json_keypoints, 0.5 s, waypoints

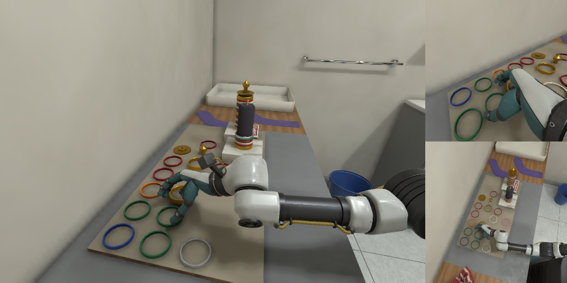R 732 -207 55, 61 33 -72, 56 -83 10, 74, tips 15 2 124, 24 91 126, 6 92 126, -10 40 66, -21 39 60. Base. Camera 577 180 438, 11 -88 -45, -99 -14 2
{"arm": {"points": [658.9, -246.7, 141.1, 706.2, -168.3, 50.3, 758.6, -246.0, 59.4], "thumb": [15.3, 2.3, 124.2], "index": [23.9, 91.1, 125.6], "middle": [6.1, 91.9, 125.7], "ring": [-9.6, 40.1, 65.6], "little": [-21.5, 39.4, 59.6]}, "base": [0.0, 0.0, 0.000]}

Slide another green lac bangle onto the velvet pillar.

{"arm": {"points": [657.3, -249.6, 104.9, 707.3, -175.3, 14.9, 754.1, -243.6, 22.9], "thumb": [15.3, 8.3, 124.2], "index": [23.9, 87.1, 125.6], "middle": [6.1, 85.9, 125.7], "ring": [-9.6, 40.1, 65.5], "little": [-21.3, 39.5, 59.7]}, "base": [0.3, 0.5, -0.001]}
